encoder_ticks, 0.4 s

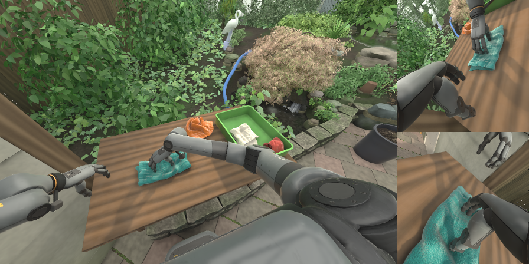R joints 41 26 -56 84 73 -57 -43, 524 37 22, 0 2 -100, 0 100 2, 76, tips 17 0 124, 28 92 125, 6 93 124, -17 93 121. L joints 66 99 -103 126 67 -13 12, 472 302 124, 1 0 -100, -76 65 -1, 69, tips 16 -4 124, 27 -90 125, 6 -90 125, -16 -90 121. Torso joints 707. Base. Camera 125 -26 681, 64 -23 -73, -33 -94 0
2510,2346,1408,3005,2878,1404,1555,76,17,0,124,28,92,125,6,93,124,-17,93,121,2795,3178,875,3487,2812,1897,2186,69,16,-4,124,27,-90,125,6,-90,125,-16,-90,121,707,0,0,2048

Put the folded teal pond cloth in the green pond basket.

2509,2345,1407,3002,2879,1405,1552,47,18,25,123,27,78,125,6,86,124,-16,87,121,2796,3177,874,3486,2814,1896,2184,70,17,-4,124,27,-89,125,6,-90,125,-16,-90,121,707,0,0,2048
